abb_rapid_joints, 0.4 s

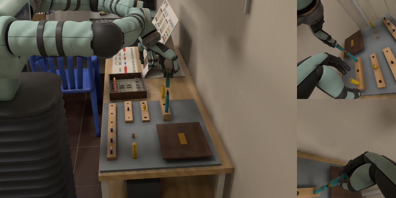R joints 91 32 -78 89 96 -121 155, 553 -63 186, 3 0 -100, 78 -62 2, 5, tips 12 30 105, 21 47 106, 5 48 105. L joints 69 52 -59 104 96 -67 22, 494 72 170, 1 0 -100, -49 87 -1, 44, tips 13 -11 104, 20 -67 106, 5 -68 105. Torso joints 286. Base. Camera 392 -1082 661, 8 87 -48, 100 -9 0
T_ROB_R: MoveAbsJ [90.7,32.2,-78.4,88.6,96.5,-121.4,154.5], vmax, fine, tool0;
T_ROB_R: g_MoveTo 5.1;
T_ROB_R: Set_thumb [11.6,30.0,104.7];
T_ROB_R: Set_index [21.0,46.9,105.9];
T_ROB_R: Set_middle [4.7,48.3,105.1];
T_ROB_L: MoveAbsJ [68.8,51.8,-58.8,104.1,96.1,-66.9,21.9], vmax, fine, tool0;
T_ROB_L: g_MoveTo 43.7;
T_ROB_L: Set_thumb [12.7,-11.2,104.4];
T_ROB_L: Set_index [19.8,-67.3,105.6];
T_ROB_L: Set_middle [5.4,-67.8,104.9];
Set_torso [286.2];
Set_base [0.0,0.0,0.0];

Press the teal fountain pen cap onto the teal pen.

T_ROB_R: MoveAbsJ [87.1,34.0,-77.5,90.6,91.6,-117.1,153.5], vmax, fine, tool0;
T_ROB_R: g_MoveTo 0.0;
T_ROB_R: Set_thumb [13.3,40.3,101.6];
T_ROB_R: Set_index [18.9,39.8,103.4];
T_ROB_R: Set_middle [4.7,44.1,103.3];
T_ROB_L: MoveAbsJ [68.7,51.9,-58.8,104.1,96.1,-66.9,21.8], vmax, fine, tool0;
T_ROB_L: g_MoveTo 44.0;
T_ROB_L: Set_thumb [12.9,-11.0,104.4];
T_ROB_L: Set_middle [5.3,-67.2,105.0];
